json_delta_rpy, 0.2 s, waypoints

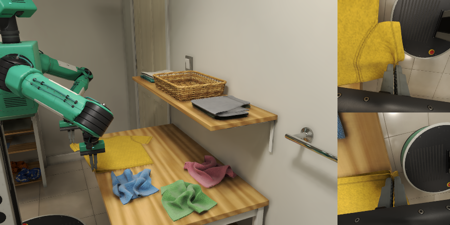R 334 -185 31, -1 0 -100, -100 1 1, 4. L 250 131 51, -2 0 -100, -100 0 2, 3. Base. Camera 257 -1474 679, 32 90 -30, 94 -34 -2

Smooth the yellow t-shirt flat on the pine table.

{"right": {"position": {"x": 3.3, "y": 0.5, "z": 4.3}, "rotation": {"roll": 0.2, "pitch": 1.6, "yaw": 0.0}, "grip": 0.01}, "left": {"position": {"x": 10.4, "y": 0.8, "z": 16.4}, "rotation": {"roll": 0.2, "pitch": 1.6, "yaw": 0.0}, "grip": 0.01}, "base": {"forward": 0.0, "left": -0.2, "turn_left": 0.0}}
